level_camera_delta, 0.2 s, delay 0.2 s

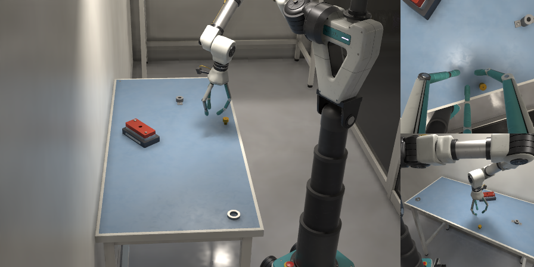R 62 1170 2108, -14 99 8, 66 4 75, 42, tips 0 -28 200, 24 14 199, -23 14 200. Base. Camera 2113, 1 52 85, 100 -1 0

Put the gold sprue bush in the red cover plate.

R568533546492500485499t500501500i500500500m500500500 B500500500
